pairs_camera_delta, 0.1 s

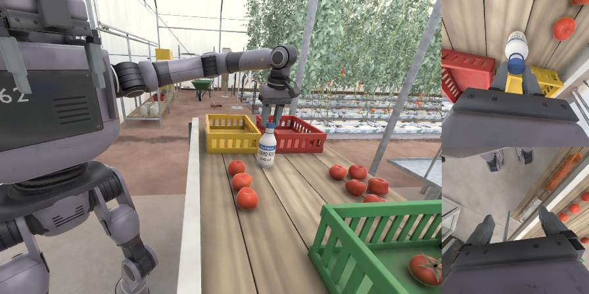R -262 -108 333, -4 91 40, 63 -29 72, 94. L 170 -87 688, -6 84 54, -99 2 -14, 32. Camera 356, 4 -91 -40

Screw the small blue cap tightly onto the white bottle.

R: position x=+0 y=+0 z=+0 | L: position x=+1 y=+3 z=-2 rotation rx=+5.0 ry=-0.1 rz=+0.8 grip=-32
